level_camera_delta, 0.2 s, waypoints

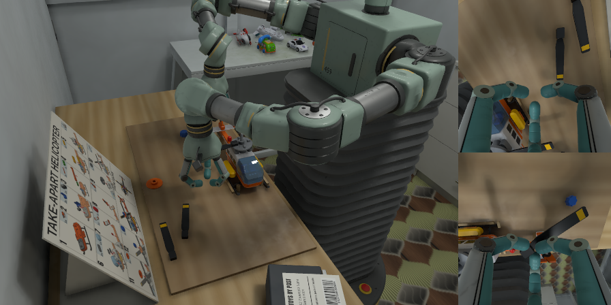R -48 554 959, -7 100 5, 19 -3 98, 13, tips 0 -18 133, 9 5 130, -13 8 133. L -47 587 682, 9 99 -5, -88 5 -47, 22, tips 0 19 133, 16 -9 132, -17 -9 132. Base. Camera 686, 1 58 81, 100 -2 0

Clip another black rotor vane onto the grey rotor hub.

R548486450499539499487t500504497i500500500m503495497 L488508477500456501501t500500500i500500500m500500500 B500500500
